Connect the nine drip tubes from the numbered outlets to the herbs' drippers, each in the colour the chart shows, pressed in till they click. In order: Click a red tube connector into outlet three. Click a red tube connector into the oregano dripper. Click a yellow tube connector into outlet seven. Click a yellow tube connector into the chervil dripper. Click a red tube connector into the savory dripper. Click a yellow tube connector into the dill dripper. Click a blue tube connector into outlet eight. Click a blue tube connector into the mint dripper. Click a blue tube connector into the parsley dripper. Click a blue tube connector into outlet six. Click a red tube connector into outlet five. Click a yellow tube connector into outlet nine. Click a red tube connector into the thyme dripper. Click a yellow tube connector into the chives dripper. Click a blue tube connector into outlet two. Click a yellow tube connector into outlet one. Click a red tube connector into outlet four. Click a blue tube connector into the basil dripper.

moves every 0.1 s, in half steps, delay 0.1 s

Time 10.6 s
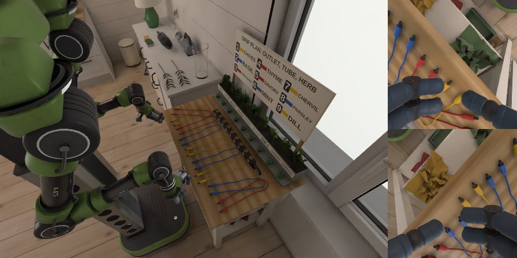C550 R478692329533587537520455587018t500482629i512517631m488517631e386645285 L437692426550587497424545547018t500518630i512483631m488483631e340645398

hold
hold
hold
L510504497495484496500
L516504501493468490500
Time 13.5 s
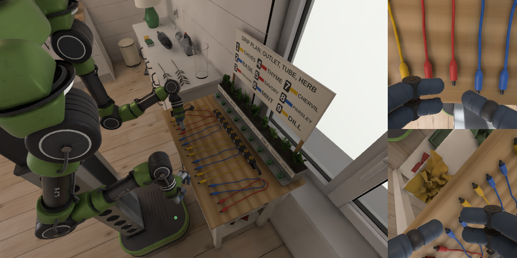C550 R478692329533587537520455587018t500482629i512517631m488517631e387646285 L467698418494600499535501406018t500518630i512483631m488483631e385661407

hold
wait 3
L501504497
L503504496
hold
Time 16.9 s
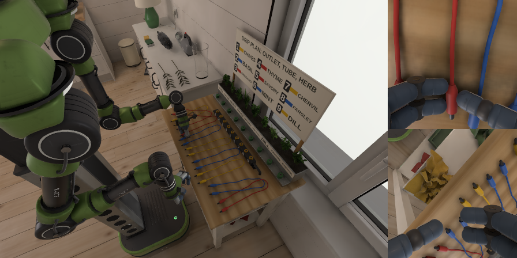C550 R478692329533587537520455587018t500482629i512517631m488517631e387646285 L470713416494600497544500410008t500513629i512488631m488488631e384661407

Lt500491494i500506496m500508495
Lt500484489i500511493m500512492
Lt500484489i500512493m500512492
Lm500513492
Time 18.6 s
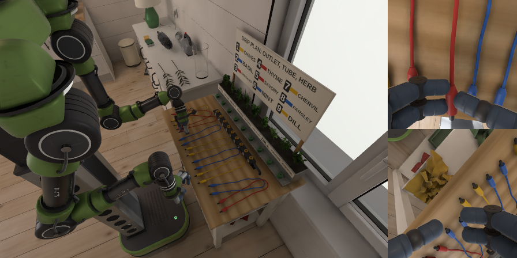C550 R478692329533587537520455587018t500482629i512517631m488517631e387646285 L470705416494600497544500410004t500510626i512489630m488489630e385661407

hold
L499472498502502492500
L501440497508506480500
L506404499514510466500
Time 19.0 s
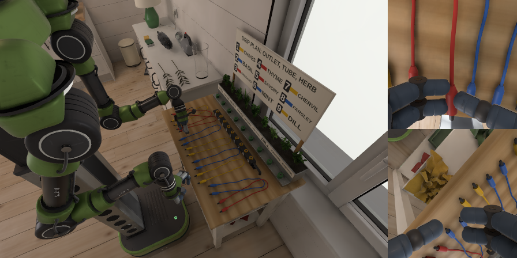C550 R478692329533587537520455587018t500482629i512517631m488517631e387646285 L470702416496600498544499410004t500510626i512489630m488489630e384661407

L519390501517512455500
L550396510519514454500
L584418517518516457500
L614446523516516467500
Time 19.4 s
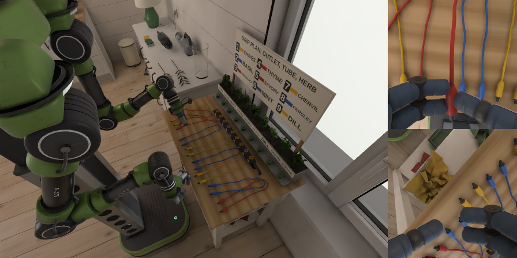C550 R478692329533587537520455587018t500482629i512517631m488517631e387646285 L475685417521598506537498407004t500510626i512489630m488489630e380661406

L630468528515516472500
L638482529514514479500
L638488531513514482500
L636490530511514483500
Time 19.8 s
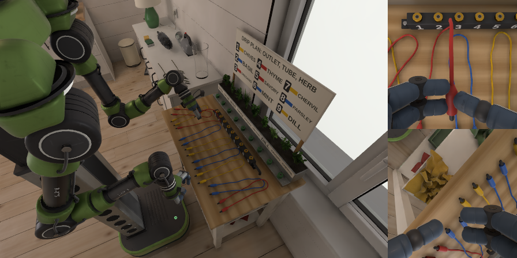C550 R478692329533587537520455587018t500482629i512517631m488517631e387646285 L497679422537592512528501404004t500510626i512489630m488489630e394662409

L628492527510516481500
L597496521505518463500
L564502514500520444500
L537508510498520428500
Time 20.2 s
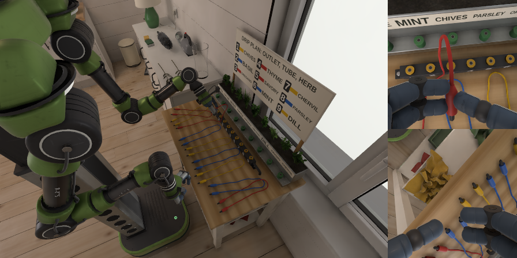C550 R478692329533587537520456587018t500482629i512517631m488517631e387646285 L519677427555583511517501401004t500510626i512489630m488489630e408660414

L529510507499516421500
L529512507503508419500
L533518507507498419500
L535526506515488422500
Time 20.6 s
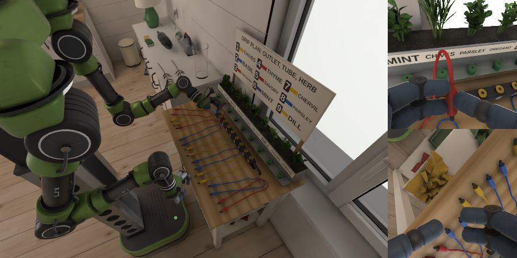C550 R478692329533587537520455587018t500482629i512517631m488517631e387646285 L525678429587549506509496401004t500510626i512489630m488489630e396662411

L532534506521480428500
L522542504527474440500
L513546502530470455500
L507552501526476473500
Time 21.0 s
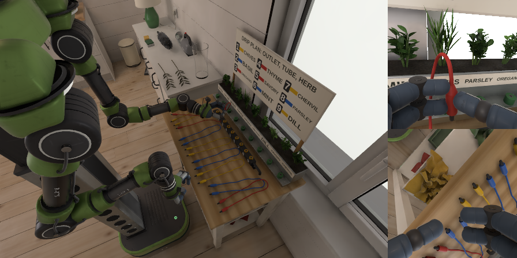C550 R478692329533587537520455587018t500482629i512517631m488517631e387646285 L530682430597515519519502402004t500510626i512489630m488489630e393662409

L506552499519484485500
L506536499
hold
L501506497
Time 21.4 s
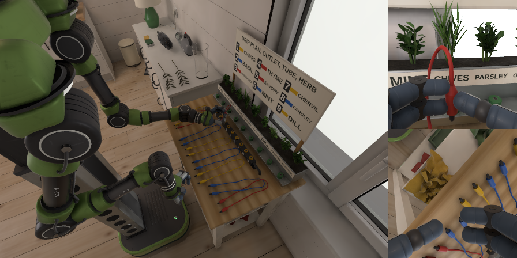C550 R478692329533587537520455587018t500482629i512517631m488517631e387646285 L531689431595504529529510405004t500510626i512489630m488489630e393662409

hold
hold
hold
hold
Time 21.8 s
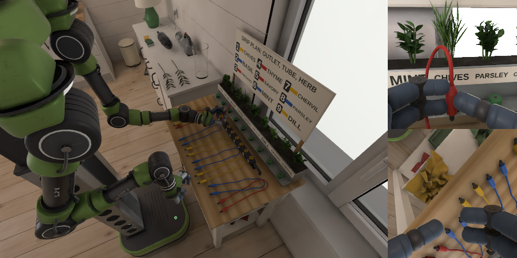C550 R478692329533587537520455587018t500482629i512517631m488517631e387646285 L531689431595504529529510405004t500510626i512489630m488489630e393662409

L501500497
hold
hold
hold
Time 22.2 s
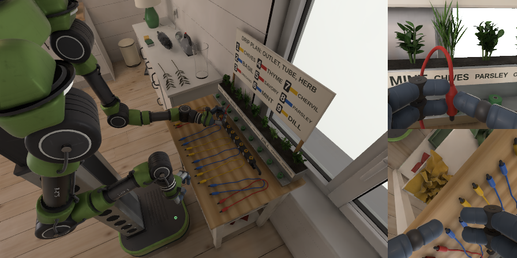C550 R478692329533587537520455587018t500482629i512517631m488517631e387646285 L531689431595504529529510405004t500510626i512489630m488489630e393662409

hold
L495512498502500499500
L490524498
L490532498
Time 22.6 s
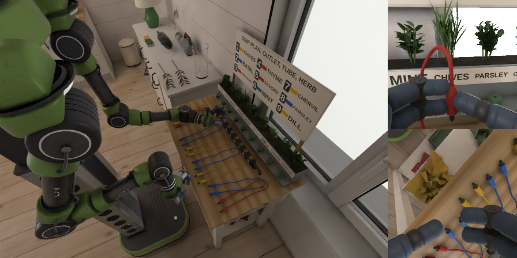C550 R478692329533587537520455587018t500482629i512517631m488517631e387646285 L531690431596503529529510405004t500510626i512489630m488489630e393662409

L493532499502500499500
L499526498
L502520499
L505514497
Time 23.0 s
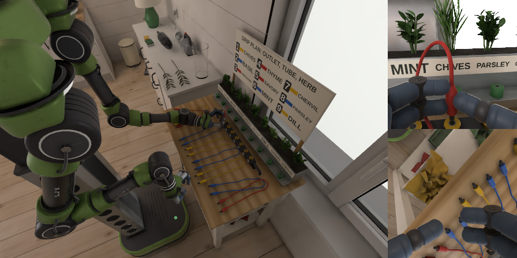C550 R478692329533587537520455587018t500482629i512517631m488517631e387646285 L530695431596503530529511405004t500510626i512489630m488489630e394662409

L506512499
L504510498
L502512499
L501514497
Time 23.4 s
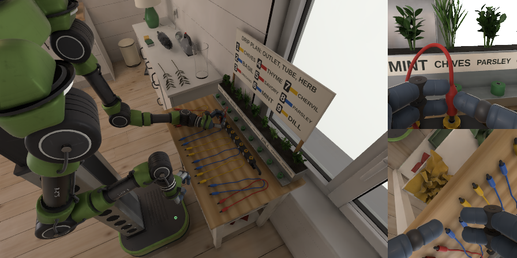C550 R478692329533587537520455587018t500482629i512517631m488517631e387646285 L531697431596503529529511405004t500510626i512489630m488489630e395662410

L501512497
L499510498
hold
hold
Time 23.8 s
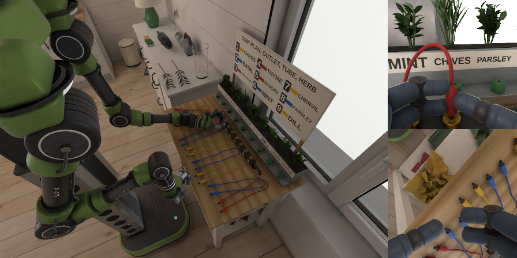C550 R478692329533587537520455587018t500482629i512517631m488517631e387646285 L531698431596502529529511405004t500510626i512489630m488489630e396662410

hold
L501510497
L501514497
L498518496
L498520496
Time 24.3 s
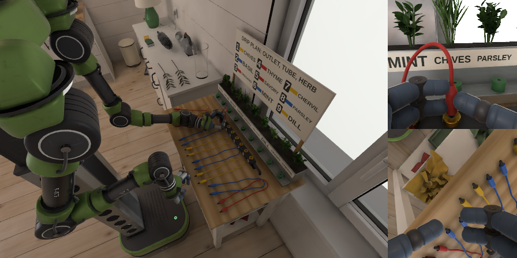C550 R478692329533587537520455587018t500482629i512517631m488517631e387646285 L531698431596502529529511405004t500510626i512489630m488489630e396662410

L498522496
L499526498
hold
hold
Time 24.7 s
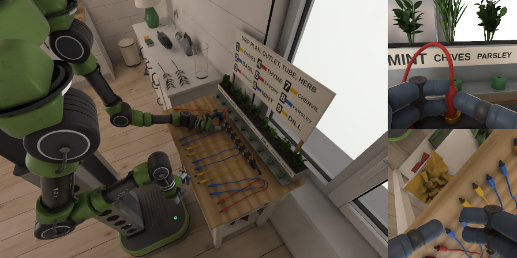C550 R478692329533587537520455587018t500482629i512517631m488517631e387646285 L531700431596502529529511405004t500509626i512489630m488489630e397662410

hold
hold
L499508498
L501502497500500500500t500487492i500513493
L501500497t500492495i500509495m500509495
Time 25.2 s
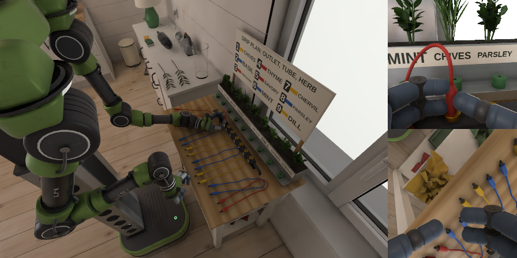C550 R478692329533587537520455587018t500482629i512517631m488517631e387646285 L531700431596502530529511405004t500509626i512489630m488489630e397662410

L499500498t500501501i500501499m500501499
Lt500508503i500495500m500495500
Lt500508503i500494500m500494500
Lt500508503i500494500m500494500
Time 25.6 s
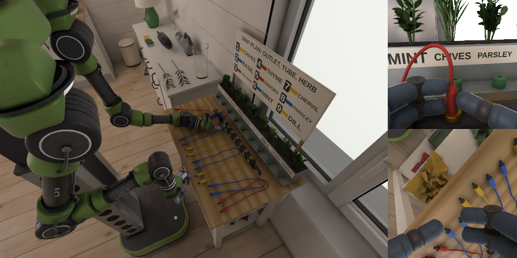C550 R478692329533587537520455587018t500482629i512517631m488517631e387646285 L530700431596502529529511405011t500514628i512486630m488487630e396662410

Lt500503502i500497501m500497501
L502502499t500501500
L499502498i500501500
L487500493t500499500i500501500
L473498487
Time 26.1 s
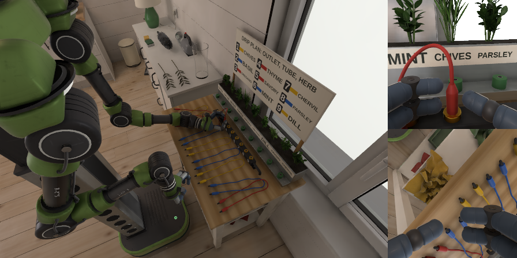C550 R478692329533587537520455587018t500482629i512517631m488517631e387646285 L530700431596502529529511405019t500519629i512483631m488483631e396662410

L458496484
L447494481t500496500i500504500m500505500
L441492479t500495500i500505500
L440490480t500495500i500505500m500505500
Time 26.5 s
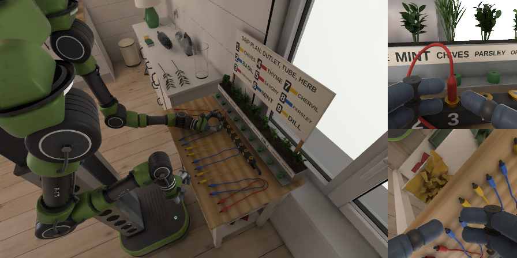C550 R478692329533587537520455587018t500482629i512517631m488517631e387646285 L523699429596502529529511405015t500516630i512485631m488485631e390662408

L441484482494506506500t500495500i500505500m500506500
L442476481487512514500t500495500i500505500m500505500
L448460482481518528500t500495500i500505500m500506500
L452448482477518542500t500495500i500505500m500506500
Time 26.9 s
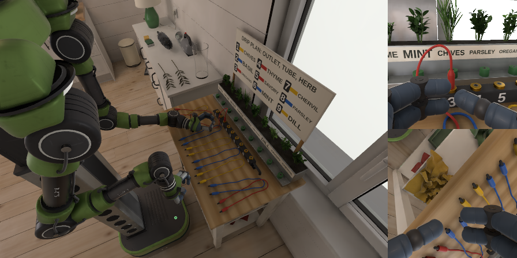C550 R478692329533587537520455587018t500482629i512517631m488517631e387646285 L512695425597511523523507403000t500509630i512491631m488492631e376660404

L460434485481512558500t500498499i500501499m500502499
L464428487486504568500t500492495i500506497m500506496
L464430492497494572500t500487490i500510494m500510493
L459438495508486566500t500484487i500513492m500513492
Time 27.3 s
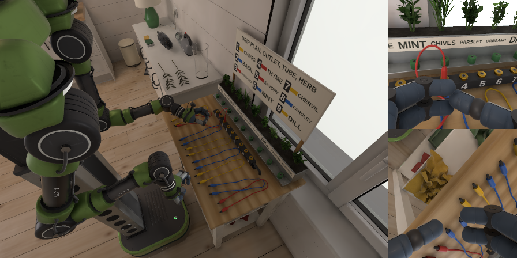C550 R478692329533587537520455587018t500482629i512517631m488517631e387646285 L505683423588545516516505401000t500503627i512496629m488497629e372660403

L448460500530492548500t500489492i500510495m500510495
L436486507551510527500t500494497i500505498m500506498
R517504502504512495500 L427508512565528515500t500499500i500501500m500501500
R535504511513526491500 L423518513569540511500t500503502i500498501m500499501
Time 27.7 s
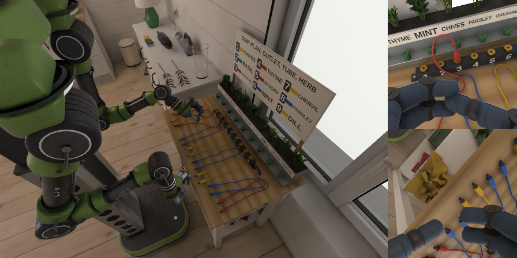C550 R478692329533587537520455587018t500482629i512517631m488517631e387646285 L496679424577558527513527404000t500502626i512497629m488498629e371659404

R557504526521542484500 L422524514570544513500t500503501i500498501m500498501
R572504541528554481500 L422528514569546515500
R564504570535558481500 L422528514567548519500
R543506599543554486500 L420530515562550524500
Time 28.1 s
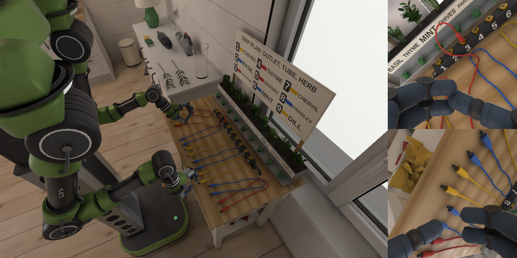C550 R489692336553577536538440571018t500482629i512517631m488517631e393649284 L481683428581552528483566427000t500505628i512496630m488496630e358655400

R513506622547550491500 L418530516560552527500
R489506633549548499500 L416530517557552531500i500501500
R472506635549550508500 L414528516554554533500
R467504635550552514500 L413526515549554537500t500499500m500501500
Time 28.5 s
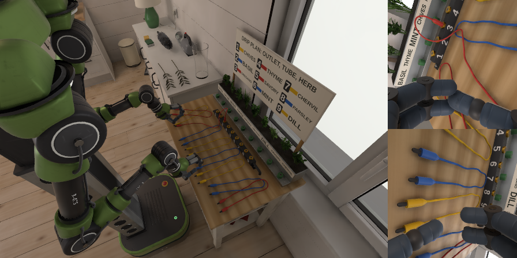C550 R490693358566565537553424538018t500482629i512517631m488517631e408652276 L466687431580556521453580463000t500505628i512496630m488496630e350651394

R465504630550554521500 L411524511547556541500
R466504624548556527500 L410522505541558544500
R466504615545558533500 L414518496537560544500t500502501i500498500m500498500
R468502610539560536500 L418514487531562545500t500509501i500492500m500492500
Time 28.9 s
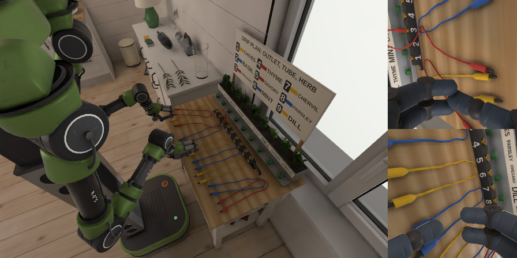C550 R484693380570564532568427496018t500482629i512517631m488517631e422657281 L450691433570570511429571504000t500504628i512496630m488496630e346647389

R467500604537560539500 L428508479526560541500t500514502i500488501m500487501
R467500599533560541500 L438504476520556537500t500512501i500489501m500488501
R465500593529560546500 L451500476516546530500
R464500589525558548500 L464500478510536524500t500502500i500497500m500497500
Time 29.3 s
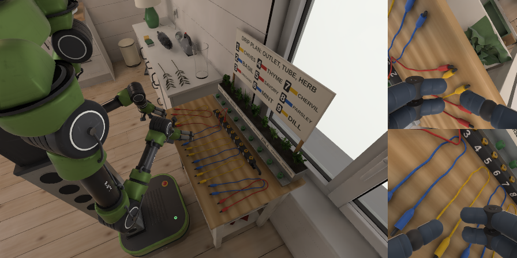C550 R479693395565573522574445462018t500482629i512517631m488517631e429660291 L439692430557582501423553534016t500517629i512485631m488484631e343646390

R462500586522558550500 L480500483508522516500
R463500583520558551500
R461500580516558552500 L501502493502504504500
R462502577513558554500
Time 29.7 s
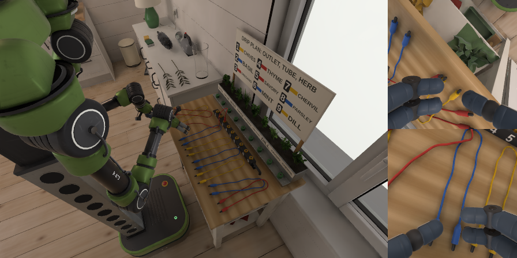C550 R472693410548587512567473431018t500482629i512517631m488517631e434662306 L435692428549587498423545546019t500518629i512483631m488483631e340645393

R461502575509556556500
R461504572505556556500
R464506569500554556500
R467510562496550552500
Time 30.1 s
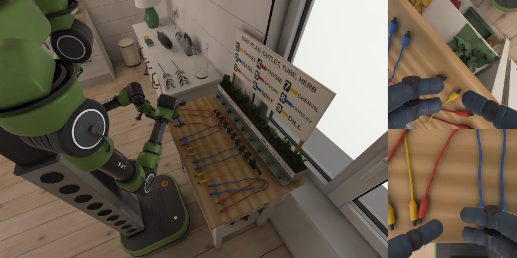C550 R465694423520598505545495411018t500482629i512517631m488517631e438661320 L435692428549587498424544547019t500518629i512483631m488483631e341645393

R476518549494542544500
R483528532494534535500
R492528515495522521500
hold
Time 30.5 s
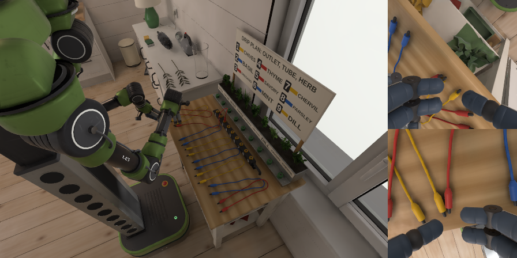C550 R460697431496600499523500403018t500482629i512517631m488517631e442658330 L435692428549587498423544547019t500518629i512483631m488483631e341645393

hold
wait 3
R501502497
R502504495
hold
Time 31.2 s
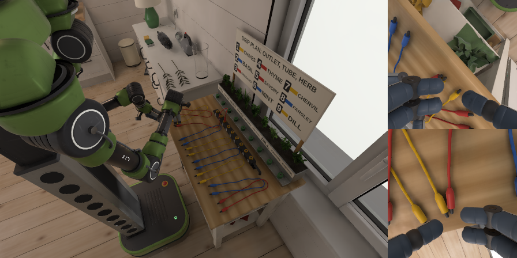C550 R460698432493600499520500402018t500482629i512517631m488517631e442658331 L435692428549587498424544547019t500518629i512483631m488483631e341645393

R500502496501500502500
hold
hold
hold
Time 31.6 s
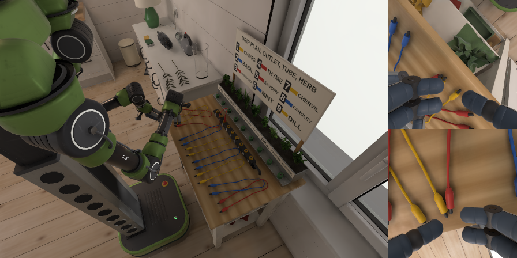C550 R460699431493600499520500402018t500482629i512517631m488517631e442658331 L435692428549587498424544547019t500518629i512483631m488483631e341645393

R507524501499502498500
R514544504499504498500
R514556504
R511552503
R504542500
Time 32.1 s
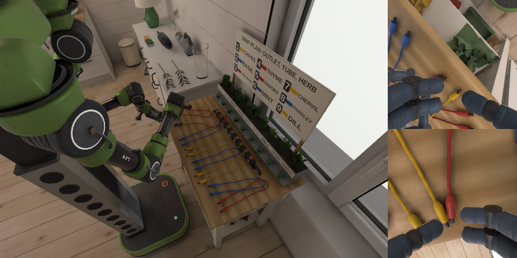C550 R461704432493600498518500402018t500482629i512517631m488517631e442658332 L435692428549587498424544547019t500518629i512483631m488483631e341645393

R501530497
R500518491
R501510486
R502510483
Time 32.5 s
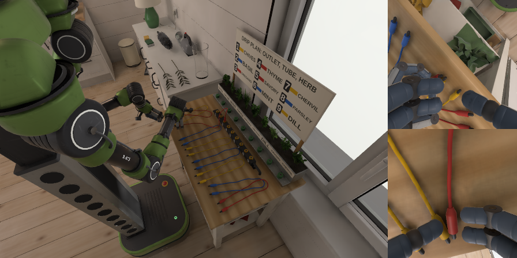C550 R462710432493600498518500402018t500482629i512517631m488517631e442658331 L435692428549587498423544547019t500518629i512483631m488483631e341645393

R503514480
R503520480
R503522480
R503520485
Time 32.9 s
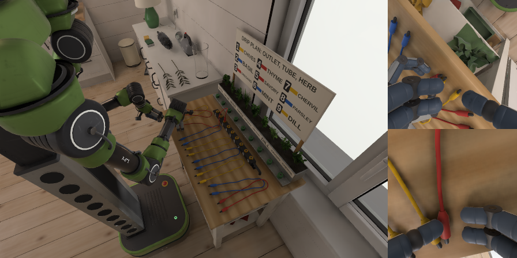C550 R462711430493600499518500402018t500482629i512517631m488517631e442659329 L435692428549587498424544547019t500518629i512483631m488483631e341645393

Rt500499501i500496500m500496500
Rt500499501i500495500m500495500
Rt500498502i500495500m500495500
Rt500498502i500495500m500495500
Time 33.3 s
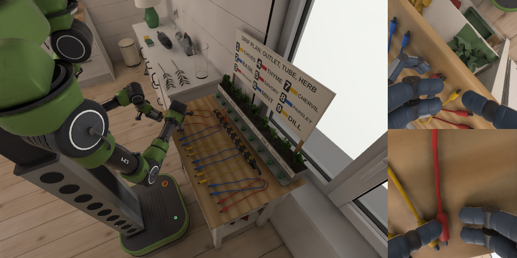C550 R462712429494600500518501402016t500481628i512514631m488514631e442659328 L435692428549587498424545547019t500518629i512483631m488483631e341645393

R502516490i500495500m500495500
Rt500498502i500495500m500495500
Ri500495500m500495500 L503502494
Rt500500501i500499499m500499499
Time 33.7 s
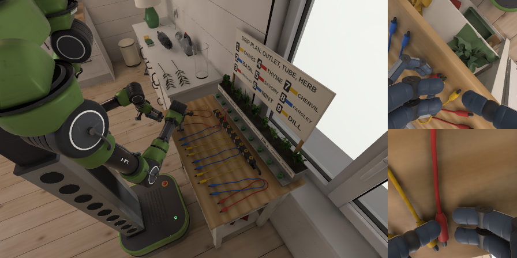C550 R462712429494600500518501402011t500480628i512508631m488508631e442659328 L435692428549587498424545547019t500518629i512483631m488483631e341645393

Rt500502500i500499498m500499498
hold
hold
R502514490
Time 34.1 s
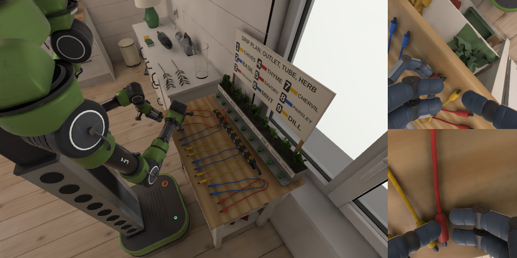C550 R462712429494600500518501402008t500481626i512506629m488506629e442659328 L435692428549587498424545547019t500518629i512483631m488483631e341645393

hold
hold
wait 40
R502512490
R502506490
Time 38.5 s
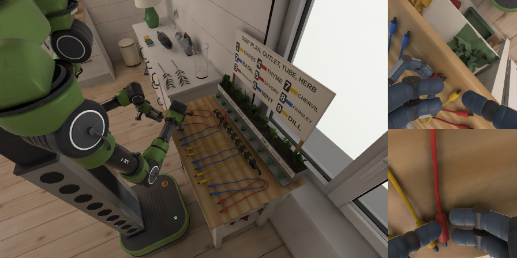C550 R462712429494600500518501402008t500481626i512506629m488506629e442659328 L435692428549587498424545547019t500518629i512483631m488483631e341645393

R500496491
R501478497t500502500
R499470498i500499500m500499500
R502464499t500503500i500498500m500498500
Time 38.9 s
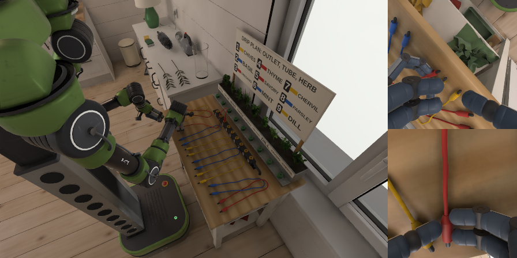C550 R462712428493600499518500402008t500481628i512506629m488506629e442659327 L435692428549587498424544547019t500518629i512483631m488483631e341645393

R501462497t500503499
R501472497t500502502i500499502m500499502
Rt500502502
Rt500503502
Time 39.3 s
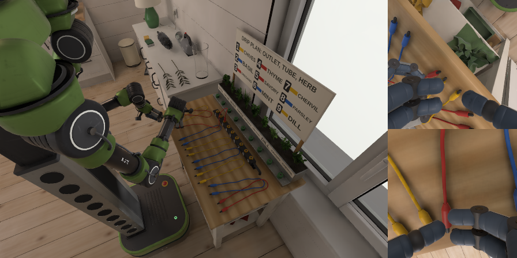C550 R462706428494600499518500402003t500485628i512504630m488504630e442659328 L435692428549587498424544547019t500518629i512483631m488483631e341645393

Rt500504501
R499498498t500498500i500511500m500511500
R496492505t500495500i500513500m500513500
R491484509
